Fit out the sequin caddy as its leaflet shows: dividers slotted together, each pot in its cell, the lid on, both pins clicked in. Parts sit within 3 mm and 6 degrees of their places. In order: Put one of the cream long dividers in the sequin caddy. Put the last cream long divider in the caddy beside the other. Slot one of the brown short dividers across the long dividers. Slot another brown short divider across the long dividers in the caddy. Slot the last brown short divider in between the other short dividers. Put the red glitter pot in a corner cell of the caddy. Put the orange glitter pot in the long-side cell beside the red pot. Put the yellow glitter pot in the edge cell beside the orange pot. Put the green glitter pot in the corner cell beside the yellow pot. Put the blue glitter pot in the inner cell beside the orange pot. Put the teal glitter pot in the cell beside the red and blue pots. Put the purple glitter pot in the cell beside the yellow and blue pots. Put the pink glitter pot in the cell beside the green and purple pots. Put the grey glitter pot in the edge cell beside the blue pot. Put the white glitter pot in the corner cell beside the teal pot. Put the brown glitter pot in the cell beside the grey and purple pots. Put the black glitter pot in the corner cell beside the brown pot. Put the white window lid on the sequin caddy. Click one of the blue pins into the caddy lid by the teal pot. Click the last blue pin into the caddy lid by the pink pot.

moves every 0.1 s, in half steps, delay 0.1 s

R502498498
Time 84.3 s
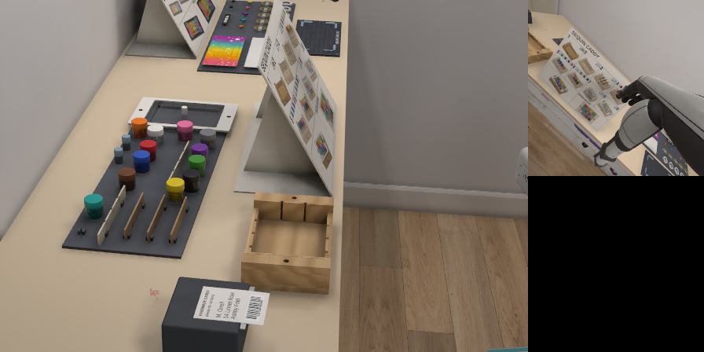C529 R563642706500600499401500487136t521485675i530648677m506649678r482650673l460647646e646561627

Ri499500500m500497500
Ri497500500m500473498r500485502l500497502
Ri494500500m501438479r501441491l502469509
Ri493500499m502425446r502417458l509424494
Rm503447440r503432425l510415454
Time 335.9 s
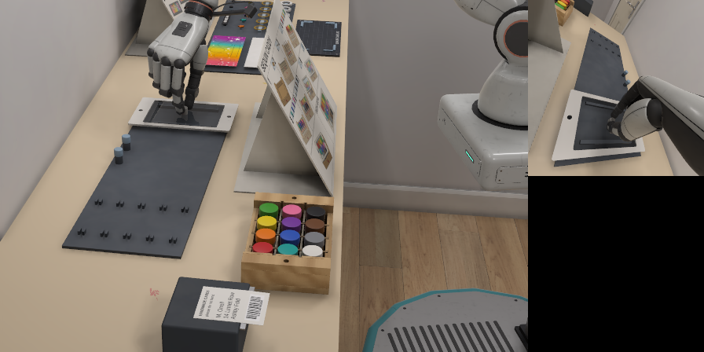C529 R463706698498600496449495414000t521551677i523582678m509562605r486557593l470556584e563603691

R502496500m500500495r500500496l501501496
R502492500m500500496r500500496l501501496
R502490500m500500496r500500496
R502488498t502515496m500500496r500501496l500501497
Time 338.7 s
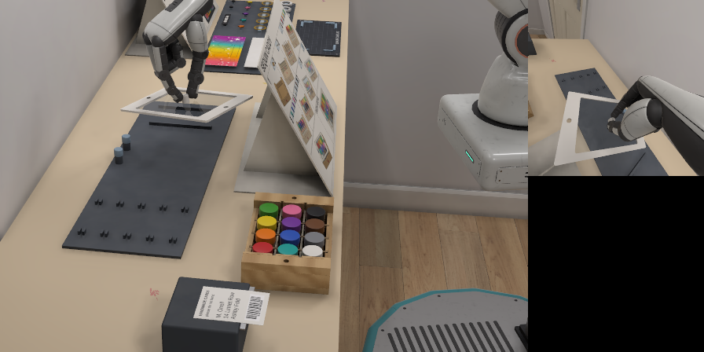C529 R468673639514598487409508458000t521552676i523581678m509564589r485561580l469560572e584571661

R510470394492534492500
R512472395492534492500
R518474399494532494500
R526480403494530496500
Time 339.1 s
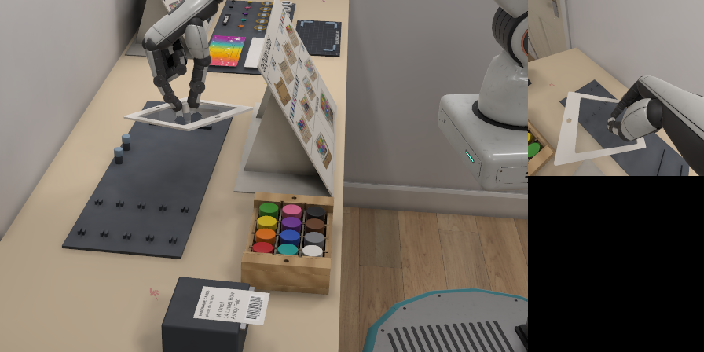C529 R470667616516596478402513482000t521552676i523581678m509564589r485561580l469560572e589568652

R539496418500528500500
R553510434504524504500
R562518444508522506500
R564522449510520506500
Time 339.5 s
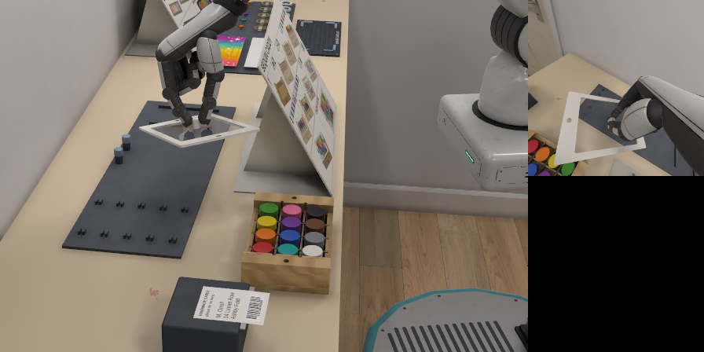C529 R478666597512596475401513503000t521552676i523581678m509564589r485561580l469560572e596564646

R564526453512520506500
R568528453512520506500
R572528447514520505500t504515495i502487496
R578532443516524503500
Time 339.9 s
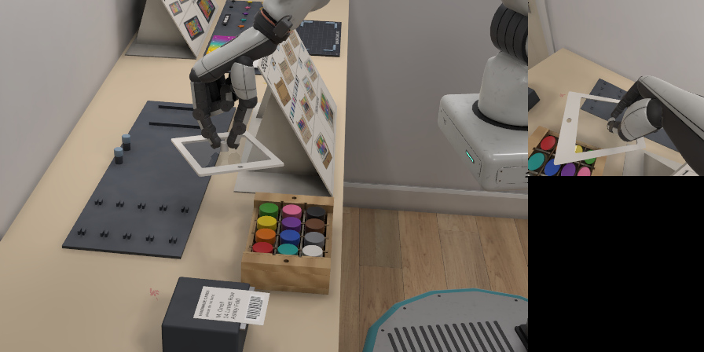C529 R491672587503598482402507519000t521552676i523581678m509564589r485561580l469560572e605561641

R582534441518526503500
R584538441518526503500
R582542441518526501500
R568544451514522499500
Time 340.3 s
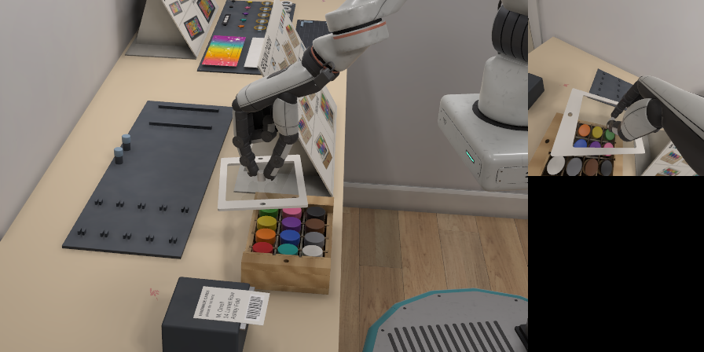C529 R508680574497600494407499537000t523553676i522582678m509564589r485561580l469560572e608563632

R547544468510516498500
R525540485506510498500t501513496
R510526496
R504512502
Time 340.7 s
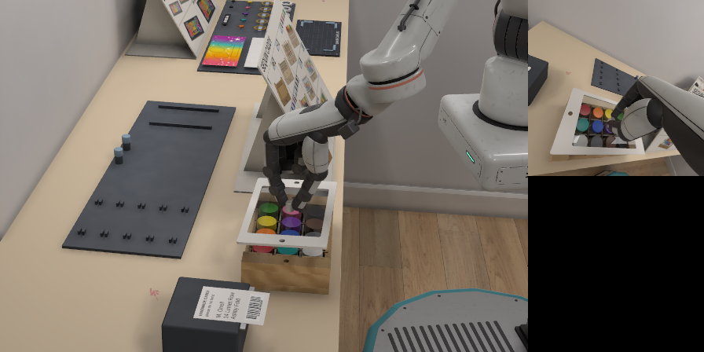C529 R519689567495600503413494548000t523553676i522582678m509564589r485561580l469560572e606568621

R502504502
hold
hold
hold
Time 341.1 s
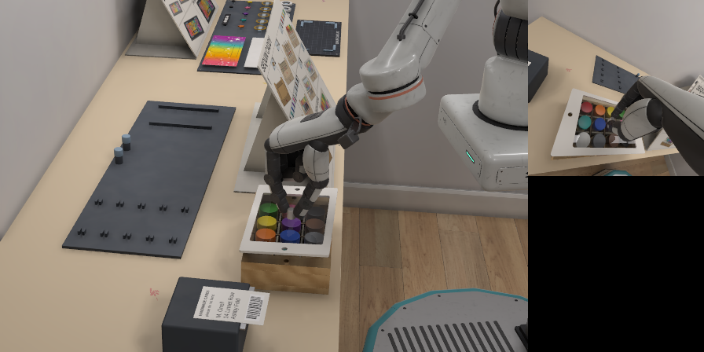C529 R519691566496600503413495549000t522552676i522582678m509564589r485561580l469560572e605569620

hold
hold
R500498506
hold
hold
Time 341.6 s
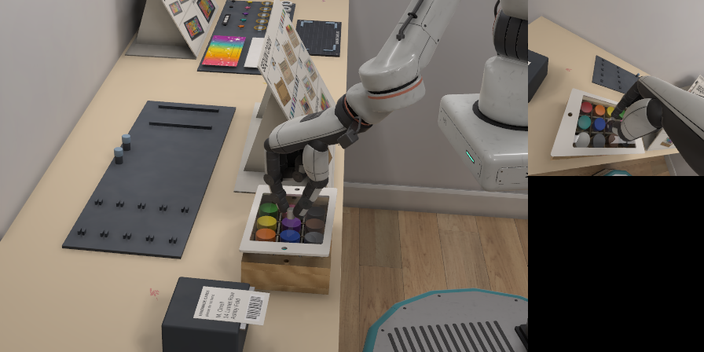C529 R519691567496600503413495549000t522552676i522582678m509564589r485561580l469560572e605569620

hold
hold
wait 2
R504504504504496504500
R506512504506492508500
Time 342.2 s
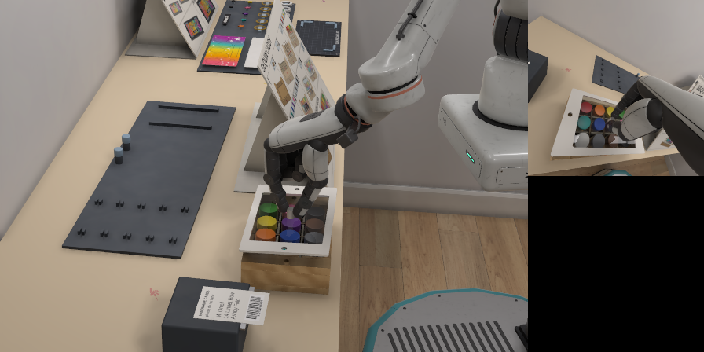C529 R519691567496600503413495549000t522552676i522582678m509564589r485561580l469560572e605569620

R506518504504494508500
R504516502
R502512502
R500506502
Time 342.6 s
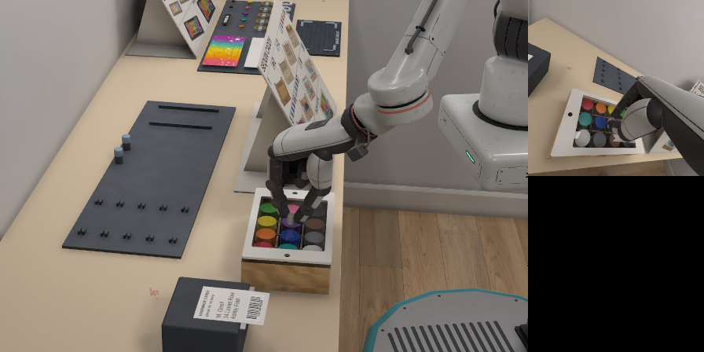C529 R519695567492599506411490545000t522552676i522582678m509564589r485561580l469560572e605569618

hold
hold
Rt501513496i503485495
hold
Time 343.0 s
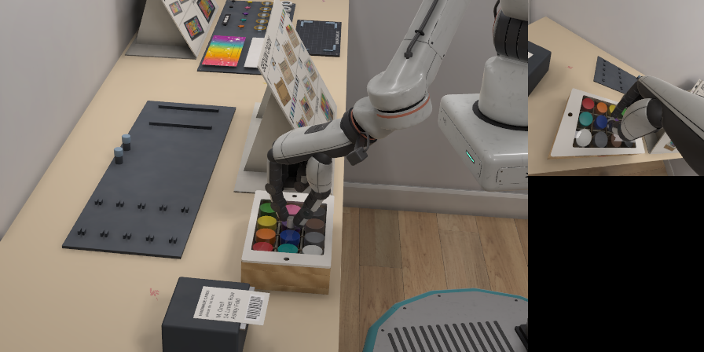C529 R519696567492599506411490545000t522552676i522582678m509564589r485561580l469560572e605570618

hold
R502498502
R502500502
hold
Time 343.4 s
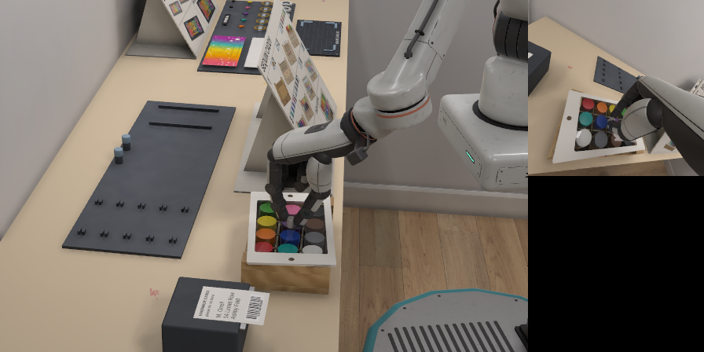C529 R519696567492599506411490545000t522552676i523582678m509564589r485561580l469560572e605570618

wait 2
Rt501507498i501493498
Rt500499500i500499500
Ri500501500
Rt500498500i500501500
Rt500498500i500502500
Rt500497500i499503500
Rt500490500i499509499m500497504r500497504l501497503
Rt500483500i499513499m500499505r501496505l500498504
